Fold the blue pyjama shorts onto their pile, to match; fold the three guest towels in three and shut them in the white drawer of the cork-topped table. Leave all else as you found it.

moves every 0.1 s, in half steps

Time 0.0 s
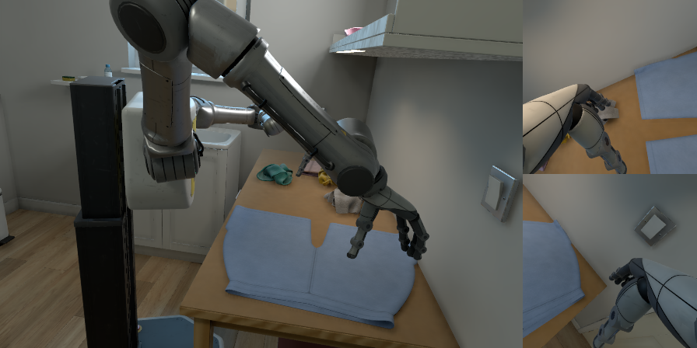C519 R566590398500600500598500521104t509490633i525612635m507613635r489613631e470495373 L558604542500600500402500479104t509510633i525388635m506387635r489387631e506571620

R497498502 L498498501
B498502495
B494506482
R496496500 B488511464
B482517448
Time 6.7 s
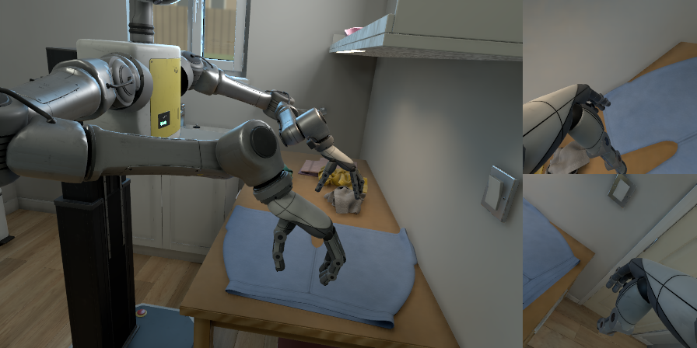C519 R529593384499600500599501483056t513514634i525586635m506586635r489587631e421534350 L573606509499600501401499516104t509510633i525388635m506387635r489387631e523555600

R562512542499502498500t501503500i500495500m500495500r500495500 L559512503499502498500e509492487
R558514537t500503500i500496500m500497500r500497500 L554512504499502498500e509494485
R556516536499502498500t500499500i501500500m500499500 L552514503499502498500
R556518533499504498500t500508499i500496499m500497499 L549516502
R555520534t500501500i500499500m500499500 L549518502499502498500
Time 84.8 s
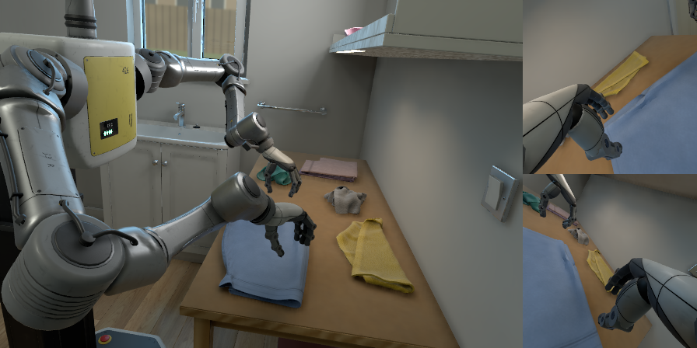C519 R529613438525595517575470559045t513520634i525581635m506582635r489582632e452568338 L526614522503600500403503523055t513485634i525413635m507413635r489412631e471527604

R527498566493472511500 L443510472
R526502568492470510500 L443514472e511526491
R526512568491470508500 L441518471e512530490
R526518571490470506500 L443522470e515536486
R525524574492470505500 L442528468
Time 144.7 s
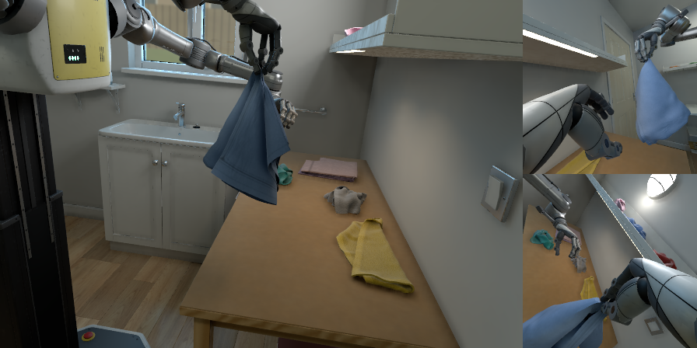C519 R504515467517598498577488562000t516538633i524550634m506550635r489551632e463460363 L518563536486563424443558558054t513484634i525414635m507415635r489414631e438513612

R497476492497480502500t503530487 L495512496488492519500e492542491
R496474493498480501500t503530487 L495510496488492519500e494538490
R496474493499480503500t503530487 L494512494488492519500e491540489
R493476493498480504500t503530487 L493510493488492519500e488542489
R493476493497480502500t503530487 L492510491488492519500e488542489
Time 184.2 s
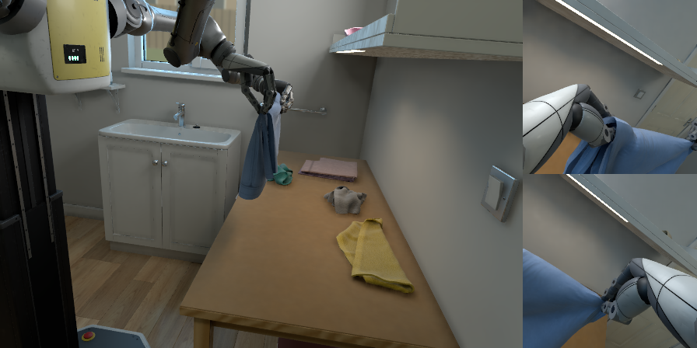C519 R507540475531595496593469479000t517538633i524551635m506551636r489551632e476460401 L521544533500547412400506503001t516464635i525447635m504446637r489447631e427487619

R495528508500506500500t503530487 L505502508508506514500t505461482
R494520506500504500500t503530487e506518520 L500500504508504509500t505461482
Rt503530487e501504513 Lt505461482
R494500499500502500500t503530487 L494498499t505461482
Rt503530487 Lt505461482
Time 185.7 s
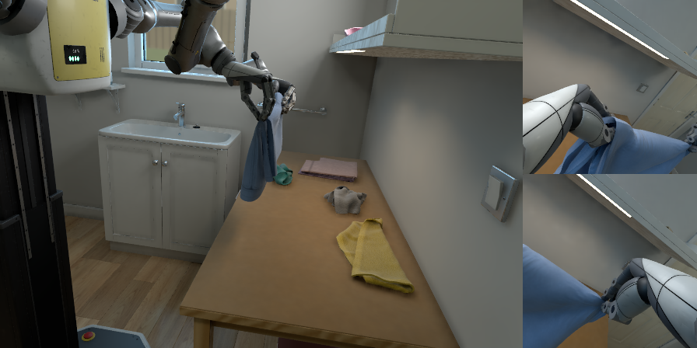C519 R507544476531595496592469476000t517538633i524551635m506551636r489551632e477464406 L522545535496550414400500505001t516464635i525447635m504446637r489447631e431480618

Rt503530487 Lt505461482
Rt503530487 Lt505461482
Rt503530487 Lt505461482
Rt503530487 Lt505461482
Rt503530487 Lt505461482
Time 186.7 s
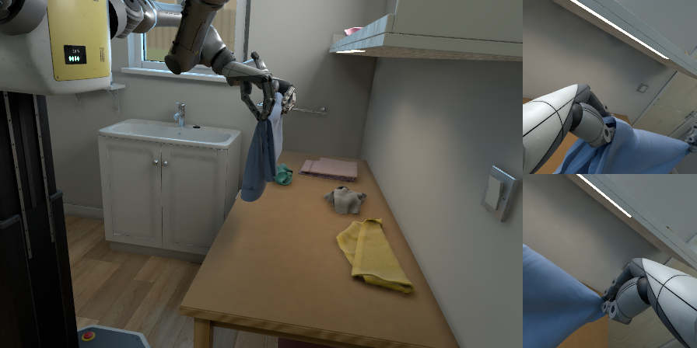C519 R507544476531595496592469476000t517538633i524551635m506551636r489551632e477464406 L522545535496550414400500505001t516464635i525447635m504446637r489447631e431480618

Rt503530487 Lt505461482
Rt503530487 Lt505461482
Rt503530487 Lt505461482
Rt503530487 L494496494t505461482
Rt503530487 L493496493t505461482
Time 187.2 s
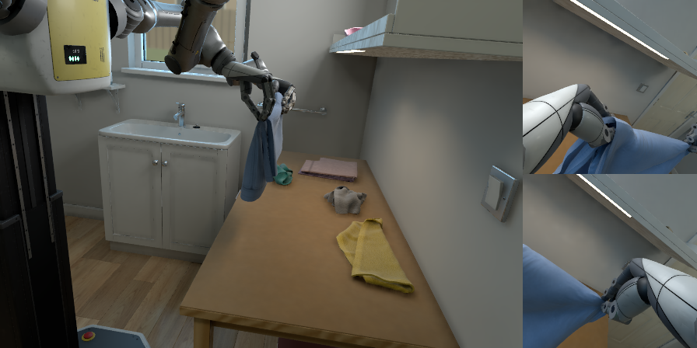C519 R507544476531595496592469476000t517538633i524551635m506551636r489551632e477464406 L522545535496550414400500505001t516464635i525447635m504446636r489447631e431480618

Rt503530487 L494498490t505461482
Rt503530487 L493498488t505461482
Rt503530487 Lt505461482
Rt503530487 Lt505461482
Rt503530487 Lt505461482
Rt503530487 Lt505461482
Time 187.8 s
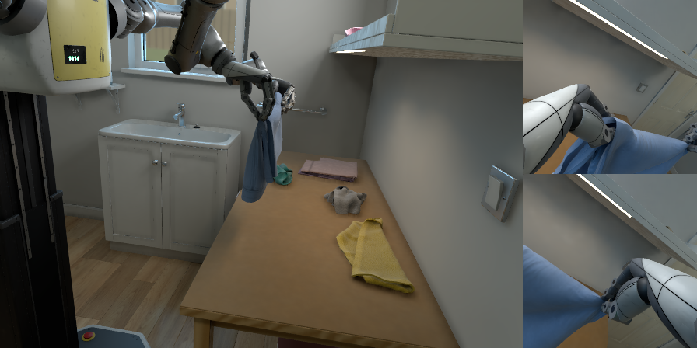C519 R507544476530595495592469476000t517538633i524551635m506551636r489551632e477464406 L522545534496550414400500505001t516464635i525447635m504446636r489447631e431481618

Rt503530487 Lt505461482
Rt503530487 Lt505461482
Rt503530487 Lt505461482
Rt503530487 Lt505461482
Rt503530487 Lt505461482
Rt503530487 Lt505461482
Rt503530487 L494498494t505461482
Rt503530487 L493496493t505461482
Rt503530487 Lt505461482
Rt503530487 Lt505461482
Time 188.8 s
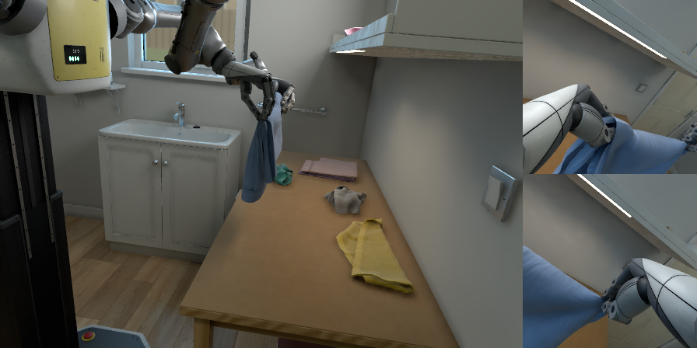C519 R507544476530595495592469477000t517538633i524551635m506551636r489551632e477464406 L521545533496550414400500505001t516464635i525447635m504446636r489447631e430481618

Rt503530487 Lt505461482
Rt503530487 Lt505461482
Rt503530487 Lt505461482
Rt503530487 Lt505461482
Rt503530487 Lt505461482
Rt503530487 Lt505461482
Rt503530487 Lt505461482
Rt503530487 Lt505461482
Rt503530487 Lt505461482 B500503500
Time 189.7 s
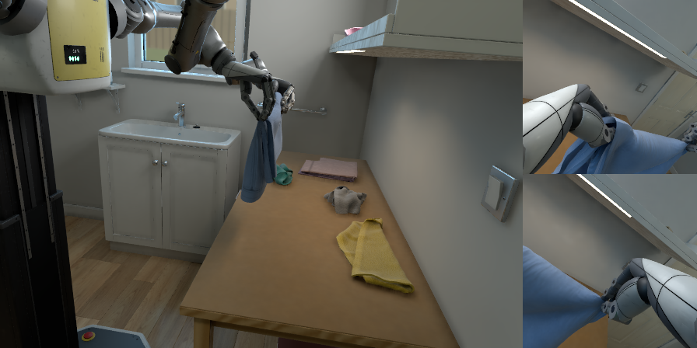C519 R507544476530595495592469477000t517538633i524551635m506551636r489551632e477464406 L522545533496550414400500505001t516464635i525447635m504446636r489447631e430481618

Rt503530487 Lt505461482 B501507500
Rt503530487 Lt505461482 B503512500
Rt503530487 Lt505461482 B504516500
Rt503530487 Lt505461482 B504522500
Rt503530487 Lt505461482 B505526500
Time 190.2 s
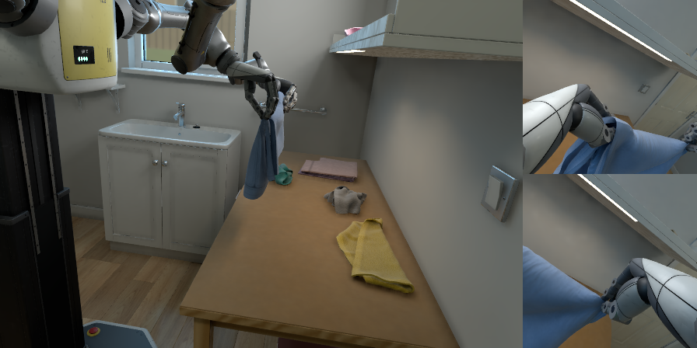C519 R510544484530595496592469477000t517538633i524551635m506551636r489551632e479464412 L524545540496550414400500505001t516464635i525447635m504446636r489447631e433481624

Rt503530487 Lt505461482 B506531501
Rt503530487 Lt505461482 B507535501
Rt503530487 Lt505461482 B507539500
Rt503530487 Lt505461482 B508543500
Rt503530487 Lt505461482 B509546501
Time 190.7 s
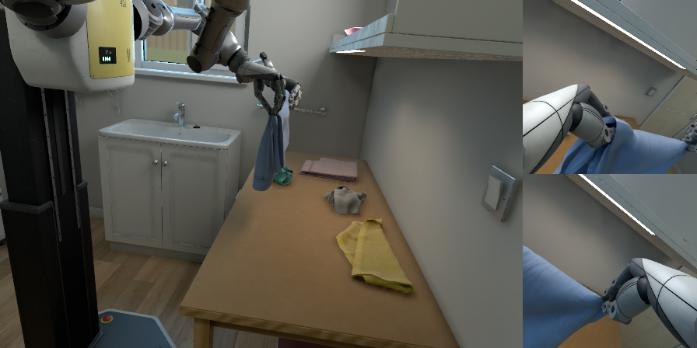C519 R516544503530595496592469477000t517538633i524551635m506551636r489551632e485464430 L530545559496550414400500505001t516464635i525447635m504446636r489447631e438481642

Rt503530487 Lt505461482 B510550501
Rt503530487 Lt505461482 B510553500
Rt503530487 Lt505461482 B510556500
Rt503530487 Lt505461482 B511558501
Rt503530487 Lt505461482 B512560501
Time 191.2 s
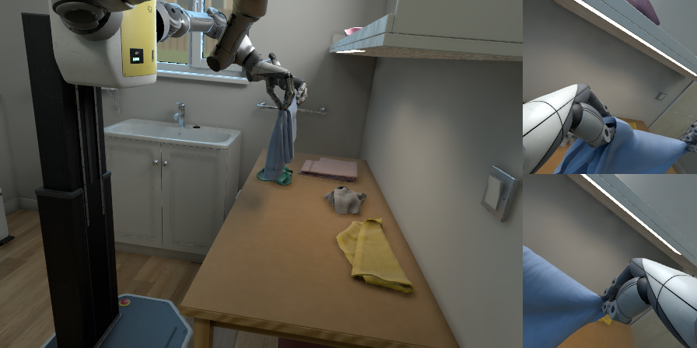C519 R525544530530595496592469477000t517538633i524551635m506551636r489551632e494464457 L539545587496550414400501505001t516464635i525447635m504446636r489447631e447481669

Rt503530487 Lt505461482 B512562501
Rt503530487 Lt505461482 B512564500
Rt503530487 Lt505461482 B513566501
Rt503530487 Lt505461482 B513566501
Rt503530487 Lt505461482 B513567501
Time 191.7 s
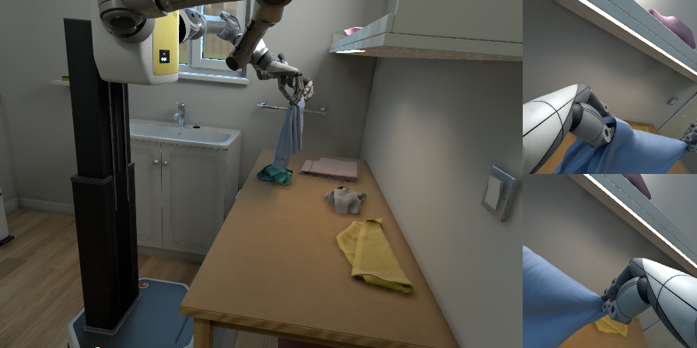C519 R536544563530595496592469477000t517538633i524551635m506551636r489551632e505464488 L550545620496550414400500505001t516464635i525447635m504446636r489447631e457481700

Rt503530487 Lt505461482 B513566500
Rt503530487 Lt505461482 B513566500
Rt503530487 Lt505461482 B512566501
Rt503530487 Lt505461482 B512565501
Rt503530487 Lt505461482 B512563501
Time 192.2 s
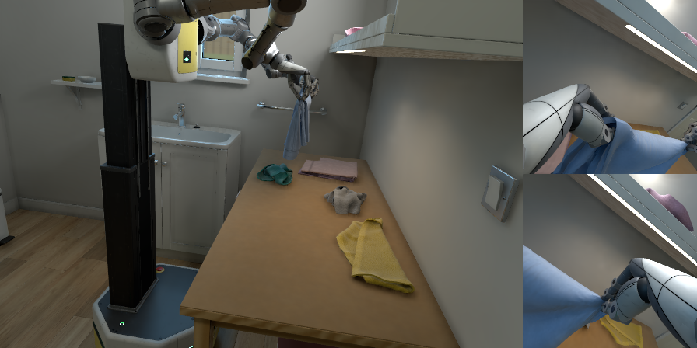C519 R547544595530595496592469477000t517538633i524551635m506551636r489551632e516464521 L561545652496550414400500504001t516464635i525447635m504446636r489447631e468481733

Rt503530487 Lt505461482 B512561501
Rt503530487 Lt505461482 B511559501
R497498495t503530487 Lt505461482 B511557500
Rt503530487 Lt505461482 B511555500
Rt503530487 Lt505461482 B510552500
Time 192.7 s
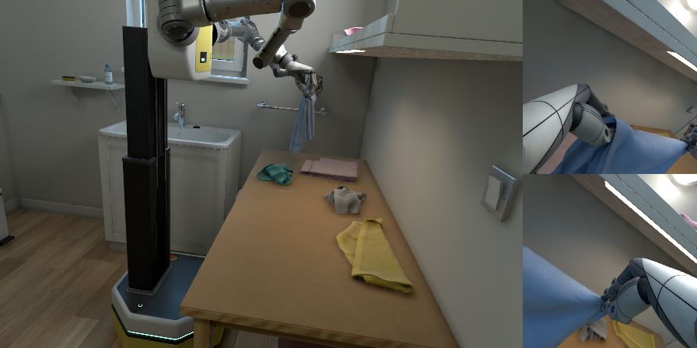C519 R556544624530595496592469477000t517538633i524551635m506551636r489551632e526464550 L570545681497550414400500504001t516464635i525447635m504446636r489447631e477481762

Rt503530487 Lt505461482 B509548501
Rt503530487 Lt505461482 B509544501
Rt503530487 Lt505461482 B508541501
Rt503530487 Lt505461482 B507537500
Rt503530487 Lt505461482 B506532500
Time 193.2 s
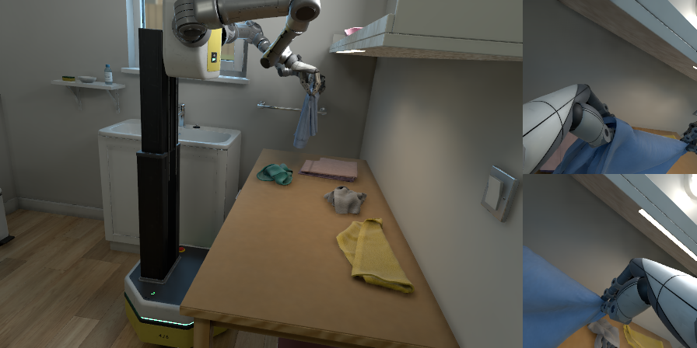C519 R563544645530595496593469478000t517538633i524551635m506551636r489551632e533464572 L577545702497550414400500504001t516464635i525447635m504446636r489447631e484481784

Rt503530487 Lt505461482 B506528500
Rt503530487 Lt505461482 B505524500
Rt503530487 Lt505461482 B504519500
Rt503530487 Lt505461482 B502514500
Rt503530487 Lt505461482 B501509500
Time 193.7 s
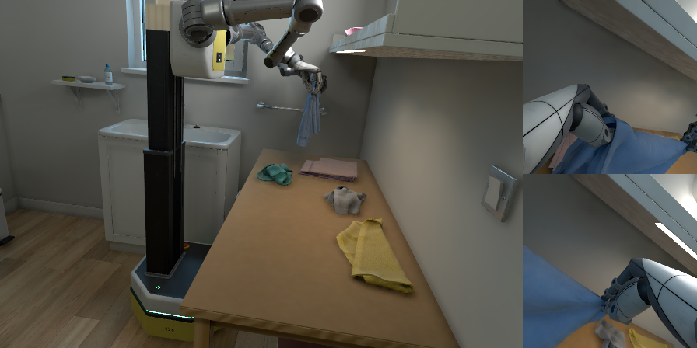C519 R567544655530595496593469478000t517538633i524551635m506551636r489551632e537464583 L580545712497550414400500504001t516464635i525447635m504446636r489447631e488481795

Rt503530487 Lt505461482
Rt503530487 Lt505461482
Rt503530487 Lt505461482
Rt503530487 Lt505461482
Rt503530487 Lt505461482
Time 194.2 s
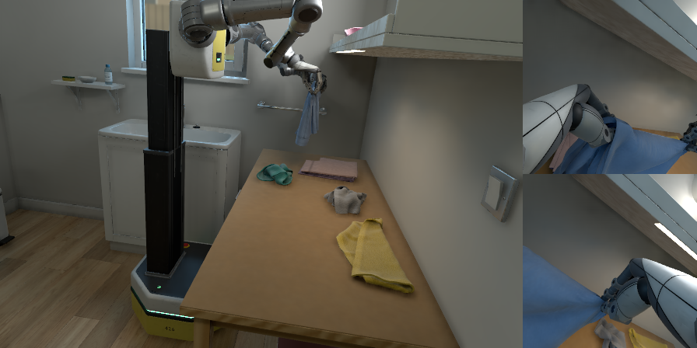C519 R566544655530595496593469478000t517538633i524551635m506551636r489551632e537464584 L580545712497550414400500504001t516464635i525447635m504446636r489447631e488481796

Rt503530487 Lt505461482
Rt503530487 Lt505461482
Rt503530487 Lt505461482
Rt503530487 Lt505461482
Rt503530487 Lt505461482
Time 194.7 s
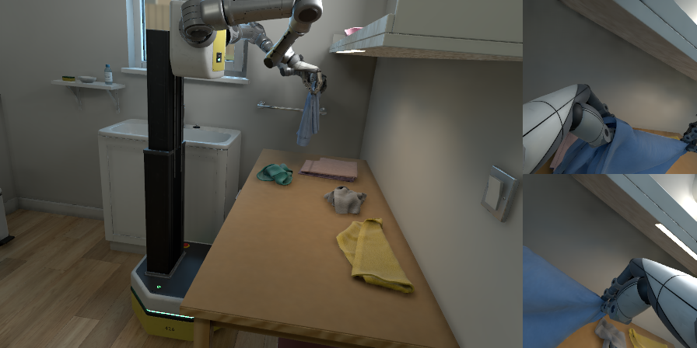C519 R566544655530595496593469478000t517538633i524551635m506551636r489551632e537464584 L580545712497550414400500504001t516464635i525447635m504446636r489447631e488481796

Rt503530487 Lt505461482
Rt503530487 Lt505461482
Rt503530487 Lt505461482
Rt503530487 Lt505461482
R496504498t503530487e501508502 L495506496t505461482e506510499
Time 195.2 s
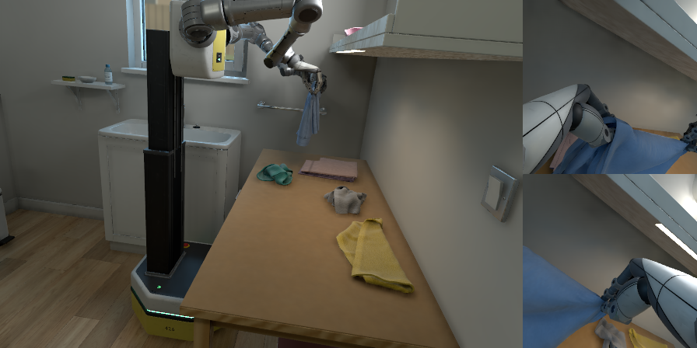C519 R566544655530595496593469478000t517538633i524551635m506551636r489551632e537464584 L580545712497550414400501504001t516464635i525447635m504446636r489447631e488481796

R496518498t503530487e501522502 L495520496t505461482e506524499
R496536498t503530487e501540502 L495538496t505461482e506540499
R498550497t503530487e501552502 L496550498t505461482e506552499
R498550497t503530487e501552502 L496550498t505461482e506552499
R498542497t503530487e501546502 L495542496t505461482e506544499
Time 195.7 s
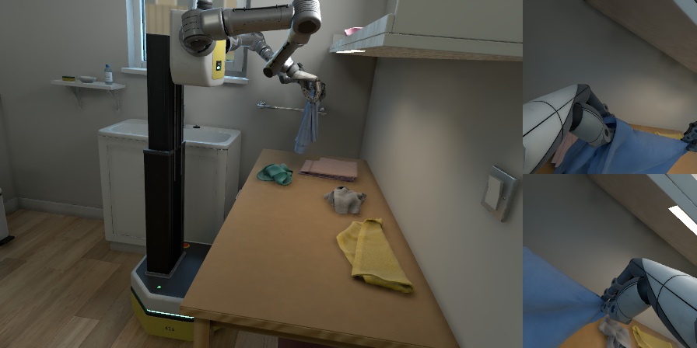C519 R567555655530595496593469478000t517538633i524551635m506551636r489551632e537474584 L580556712497550414400500504001t516464635i525447635m504446636r489447631e488491796

R496532498t503530487e500538500 L495532496t505461482e506536499
R496534498t503530487e500538500 L495532496t505461482e506538499
R496536498t503530487e498540501 L495536496t505461482e503540498
R496536498t503530487e498540501 L495536496t505461482e503540498
R496524498t503530487e499532498 L496524498t505461482e503530498
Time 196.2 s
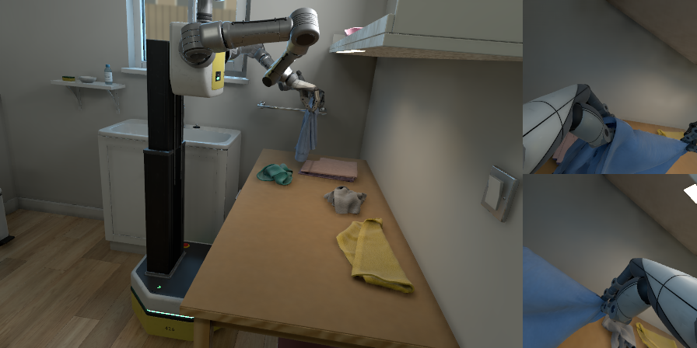C519 R566565655530595496593469478000t517538633i524551635m506551636r489551632e537483584 L580566712497550414400500504001t516464635i525447635m504446636r489447631e488501796

Rt503530487e499514498 Lt505461482
Rt503530487 Lt505461482
Rt503530487 Lt505461482
Rt503530487 Lt505461482
Rt503530487 Lt505461482
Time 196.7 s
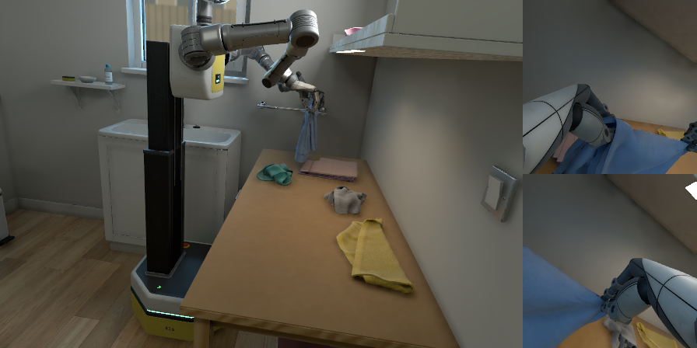C519 R566565655530595496593469478000t517538633i524551635m506551636r489551632e537485584 L580566712497550414400500504001t516464635i525447635m504446636r489447631e488503796

R499500498t503530487 Lt505461482
Rt503530487 Lt505461482
Rt503530487 Lt505461482
Rt503530487 Lt505461482
Rt503530487 Lt505461482
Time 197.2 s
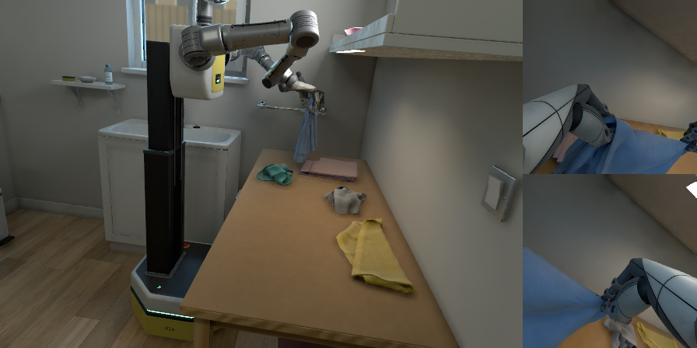C519 R566565655530595496593469478000t517538633i524551635m506551636r489551632e537485584 L580566712497550414400500504001t516464635i525447635m504446636r489447631e488503796

R496496498t503530487 Lt505461482
Rt503530487e499504498 Lt505461482e503502498
Rt503530487e498506497 L495496496t505461482e502504499
Rt503530487e495508496 Lt505461482e501508497
Rt503530487e495508496 Lt505461482e499508498
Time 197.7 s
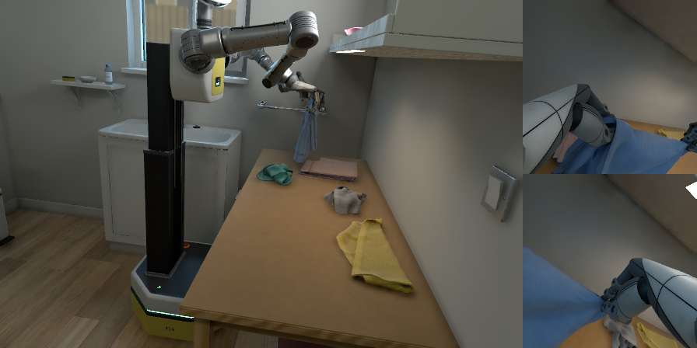C519 R566565655530595496593469478000t517538633i524551635m506551636r489551632e537486584 L580566712497550414400500504001t516464635i525447635m504446636r489447631e487503796

R496496498t503530487e494512494 Lt505461482e499512498
Rt503530487e493512493 Lt505461482e498512497
Rt503530487e491514494 Lt505461482e498514497
Rt503530487e491516494 Lt505461482e498516497
Rt503530487e491514494 Lt505461482e496518498
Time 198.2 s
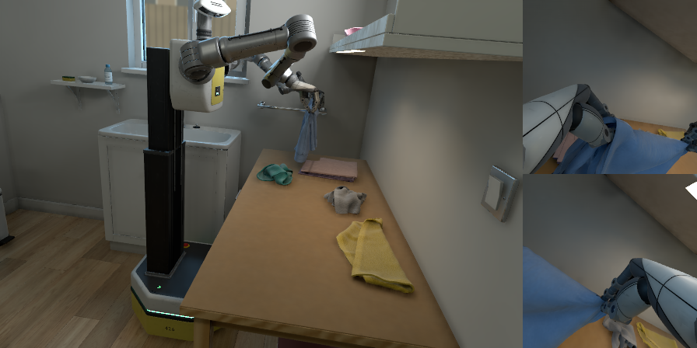C519 R566565655530595496593469478000t517538633i524551635m506551636r489551632e535489582 L580566712497551414400500504001t516464635i525447635m504446636r489447631e486506796

R498498497t503530487e491516494 Lt505461482e496520498
Rt503530487e491516494 L496498498t505461482e496520498
Rt503530487e492514495 Lt505461482e498520497
Rt503530487e492514495 Lt505461482e499518498
R497498499t503530487e493512497 Lt505461482e501516497
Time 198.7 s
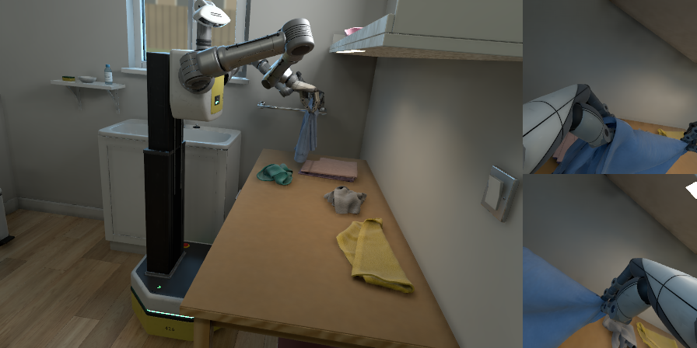C519 R566565655530595496593469478000t517538633i524551635m506551636r489551632e532492580 L580566712497550414400500504001t516464635i525447635m504446636r489447631e483511795

Rt503530487 L496500498t505461482
Rt503530487 Lt505461482
Rt503530487 Lt505461482
Rt503530487 Lt505461482
Rt503530487 Lt505461482
Rt503530487 Lt505461482
Rt503530487 Lt505461482
Rt503530487 Lt505461482
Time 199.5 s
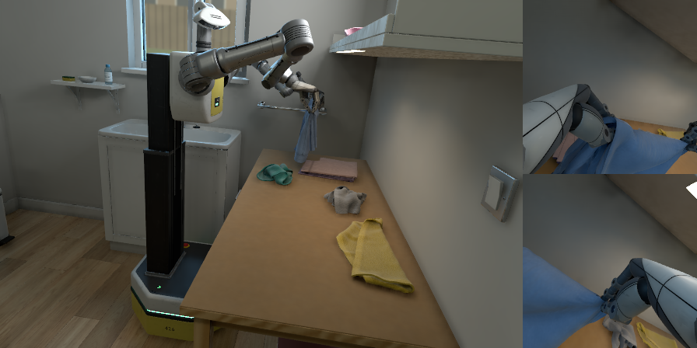C519 R566565655530595496593469478000t517538633i524551635m506551636r489551632e532493580 L580566712497550414400500504001t516464635i525447635m504446636r489447631e483512795

R496504498t503530487 L497502499t505461482
R498512497t503530487 L499510498t505461482
R499524498t503530487 L502522496t505461482
R502534499t503530487 L505532497500502500500t505461482
R504538500500502500500t503530487 L508534497t505461482
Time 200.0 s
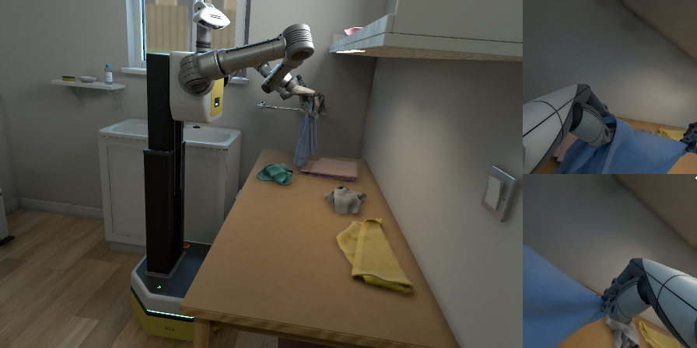C519 R567571656530595496593469478000t517538633i524551635m506551636r489551632e533496581 L581571712496550414400501505001t516464635i525447635m504446636r489447631e485514795

R506536499502502499500t503530487 L508532497t505461482
R508532497t503530487 L510530496t505461482
R511530495t503530487e506522506 L513528494t505461482
R516530495t503530487 L517530494503500501500t505461482
R520528494t503530487 L522528493t505461482
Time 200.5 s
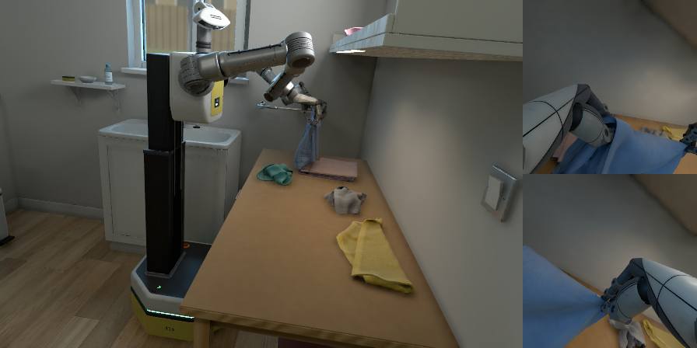C519 R571580655531595496592469477000t517538633i524551635m506551636r489551632e535503582 L585580711496551414400500505001t516464635i525447635m504446636r489447631e490520794

R525528494t503530487 L525528494503500501500t505461482
R528528492t503530487 L526528493t505461482
R529526494t503530487 L527526495t505461482
R529524494t503530487 L527524495504498500500t505461482
R529526494t503530487e504518502 L527524495t505461482
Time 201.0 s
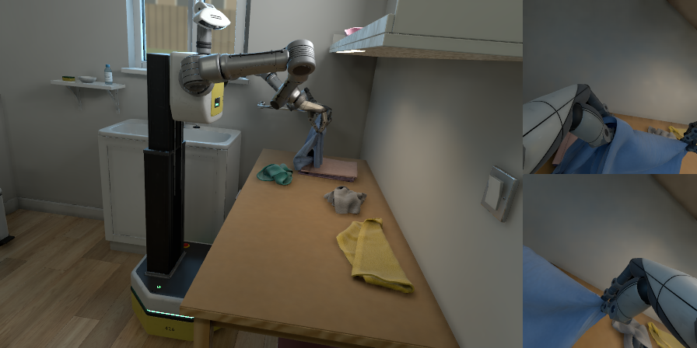C519 R579587654530595496592470477000t517538633i524551635m506551636r489551632e537509581 L593587710496552415400500505001t516464635i525447635m504446636r489447631e498525792

R529526494t503530487 L527526495t505461482
R527524495t503530487 L526526493502500499500t505461482
R526524493501500497500t503530487 L526524493504500500500t505461482
R525524494500500496500t503530487 L526522493t505461482
R525524494t503530487 L526522493504500500500t505461482
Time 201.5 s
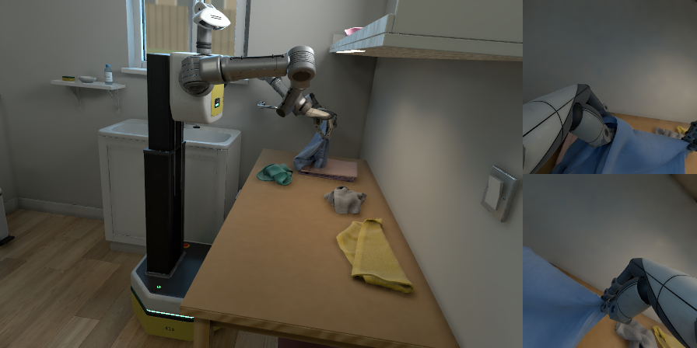C519 R586594653532595495592468477000t517538633i524551635m506551636r489551632e538514581 L601594709496554416400500505001t516464635i525447635m504446636r489448631e505530788

R526524493500500496500t503530487 L526524496504500500500t505461482
R526526493t503530487 L527524495t505461482
R526524493500500496500t503530487e504524510 L528522492504498500500t505461482
R526524493500500496500t503530487e503522505 L526522493504498500500t505461482
R522520493t503530487e503520508 L523518495t505461482
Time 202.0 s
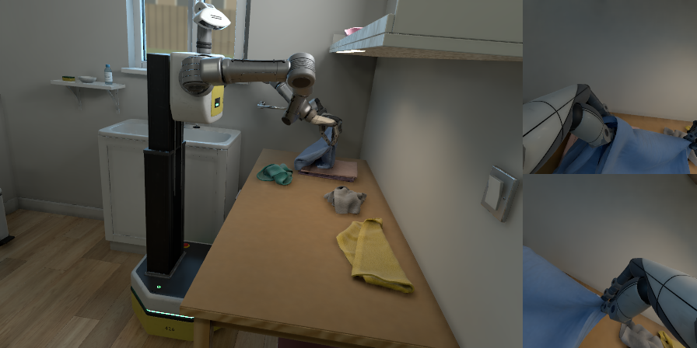C519 R594601652534594495591465477000t517538633i524551635m506551636r489551632e539520582 L608601708496556418400500505001t516464635i525447635m504446636r489448631e512534784

R516514495501500497500t503530487e502518503 L518514496503500498500t505461482
R510506496t503530487e501514506 L510506496t505461482
Rt503530487e500504504 Lt505461482
Rt503530487 Lt505461482
Rt503530487 Lt505461482
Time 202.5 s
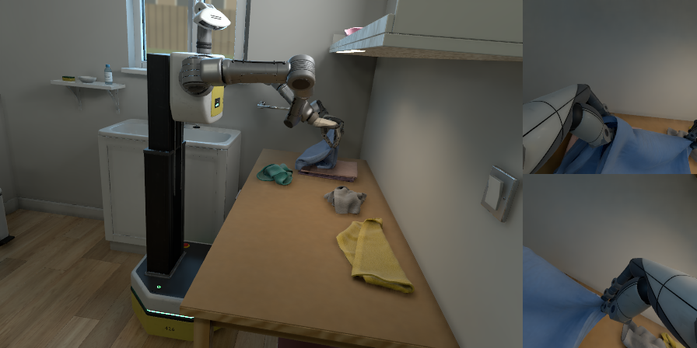C519 R596602652535593495591465477000t517538633i524551635m506551636r489551632e539521583 L611602708496557418400501505001t516464635i525447635m504446636r489448631e515536782

Rt503530487 Lt505461482
Rt503530487 Lt505461482
Rt503530487 Lt505461482
Rt503530487 L498498501t505461482
Rt503530487 Lt505461482
Rt503530487 L497498499t505461482
Rt503530487 Lt505461482
Rt503530487 Lt505461482
Rt503530487 Lt505461482
R499498498t503530487 L499498498t505461482
R505502497t503530487 L505502497501500502500t505461482
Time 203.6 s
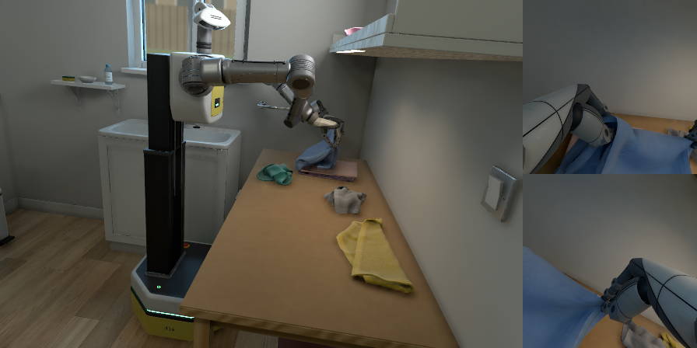C519 R596602652535593495591465477000t517538633i524551635m506551636r489551632e539521583 L611603708496557418400501505001t516464635i525447635m504446636r489448631e515536782

R514508496501500497500t503530487 L514506496t505461482
R523514495t503530487 L525512494503500501500t505461482
R529518494500500496500t503530487 L529518494504500500500t505461482
R532520494t503530487 L531518493504500500500t505461482
R530520495500500496500t503530487 L529520494t505461482
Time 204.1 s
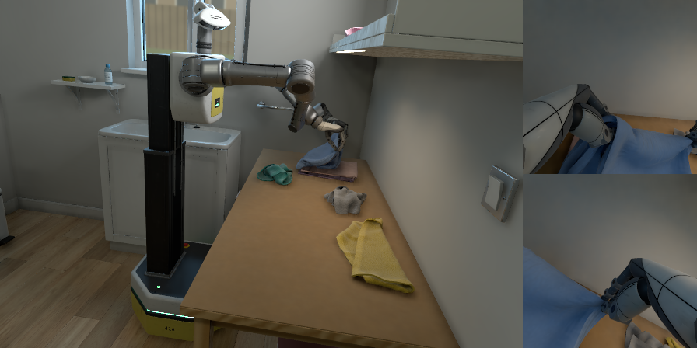C519 R603607651537593495590463477000t517538633i524551635m506551636r489551632e539526584 L617607707496559419400500505001t516464635i525447635m504446636r489448631e521538777

R528522496t503530487e502524511 L528520496504500500500t505461482
R527522495500500496500t503530487e502524515 L527522495t505461482
R529522494t503530487e502528515 L529520494504498500500t505461482
R527522495500500496500t503530487e500528514 L527522495t505461482
R526524496t503530487 L526524496504500500500t505461482
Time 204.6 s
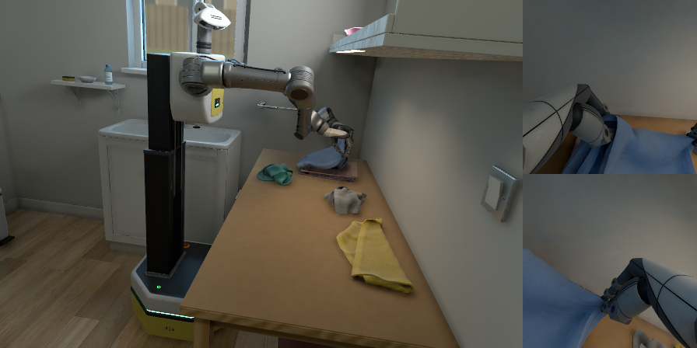C519 R611613650540592494589460477000t517538633i524551635m506551636r489551632e539532587 L625613706496561421400500505001t516464635i525447635m504446636r489448631e528542770

R525524494500500496500t503530487 L526524496t505461482
R525526494t503530487 L526524496504500500500t505461482
R523528495501500497500t503530487 L523524495t505461482
R524526497501500497500t503530487 L523526495t505461482
R523528495501500497500t503530487 L523528495503498501500t505461482
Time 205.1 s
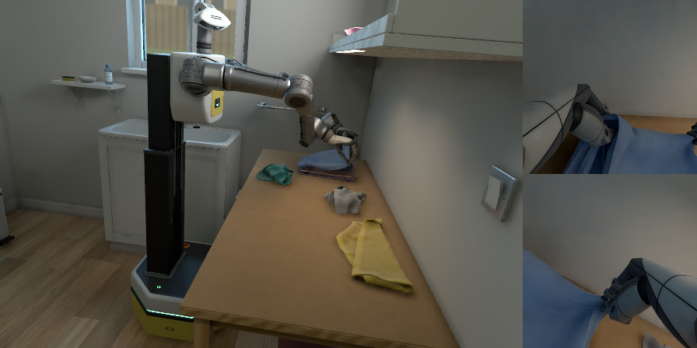C519 R618620649541591494588458477000t517538633i524551635m506551636r489551632e539540589 L632620705495562422400499505001t516464635i525447635m504446636r489448631e534547761

R521528496500498496500t503530487e497534521 L522530498504498500500t505461482
R520528494t503530487e496534519 L521526499t505461482
R515522498501500497500t503530487e495532518 L515522498t505461482
R508516497t503530487e496526512 L510514496502500499500t505461482
R502506496t503530487e497516507 L503506498t505461482
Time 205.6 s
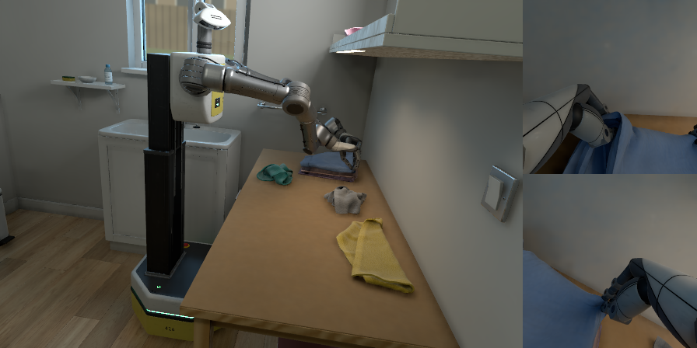C519 R623627649543590494587457477000t517538633i524551635m506551636r489551632e538546593 L638627705496564423400499505001t516464635i525447635m504446636r489448631e538554753

Rt503530487e499510506 L497500499t505461482
Rt503530487 Lt505461482
Rt503530487 Lt505461482
Rt503530487 Lt505461482
Rt503530487 Lt505461482
R500506496t503530487 L497502495t505461482
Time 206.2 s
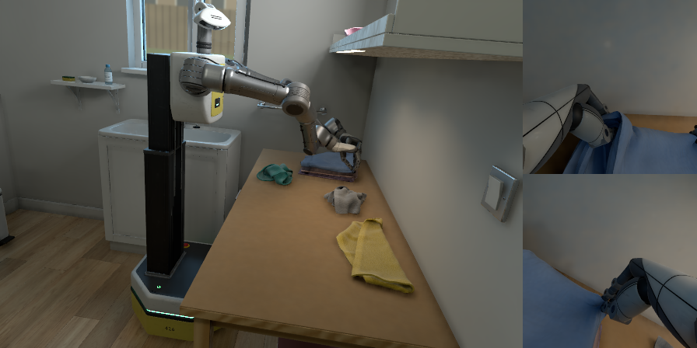C519 R624627649543590494587457477000t517538633i524551635m506551636r489551632e538547593 L638628705496564423400500505001t516464635i525447635m504446636r489448631e538554753

R499514491t503530487 L499506491t505461482
R501522487t503530487 L500510488t505461482
R502522485t503530487 L501510490t505461482
R500518488t503530487 L499508491t505461482
Rt503530487 Lt505461482
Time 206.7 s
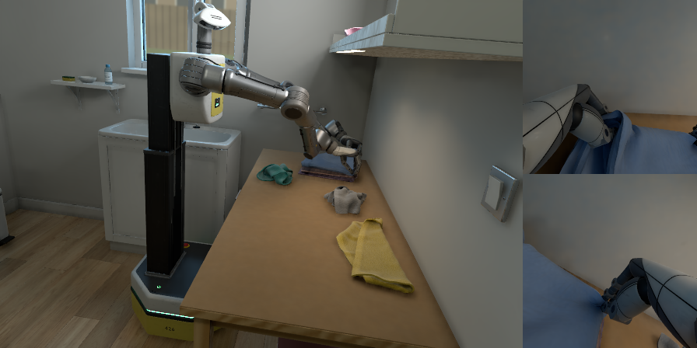C519 R624632647543590494587457477000t517538633i524551635m506551636r489551632e537551592 L639631703496564423400500505001t516464635i525447635m504446636r489448631e539557750

Rt503530487 L495498496t505461482
Rt503530487 Lt505461482
Rt503530487 Lt505461482
Rt503530487 Lt505461482
R498496497500500500500t503530487 Lt505461482
Rt503530487 Lt505461482
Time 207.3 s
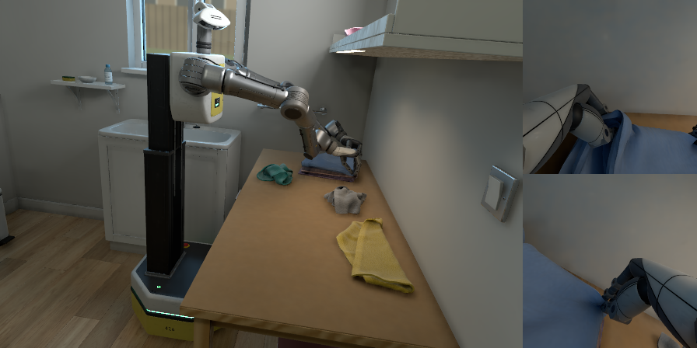C519 R624632647543590495587457477000t517538633i524551635m506551636r489551632e537551592 L639631703496564423400500505001t516464635i525447635m504446636r489448631e539557750

Rt503530487 Lt505461482
Rt503530486 Lt505461482
Rt503530487 Lt505461482
R496496498500500500500t503530487 Lt505461482
Rt503530487 Lt505461482
Rt503530486 Lt505461482
